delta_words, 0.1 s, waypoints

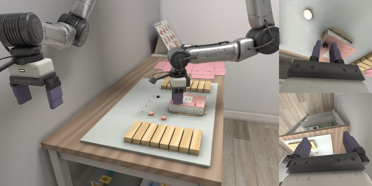R -269 219 492, 0 100 0, -94 0 34, 94. L 134 382 793, 0 100 0, 3 0 100, 28. Base. Camera 1224, -2 40 92, 100 6 0

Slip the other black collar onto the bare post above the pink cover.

R right 0 L left 2 up 12 away 5 tipaway 0 open 2 B501500500
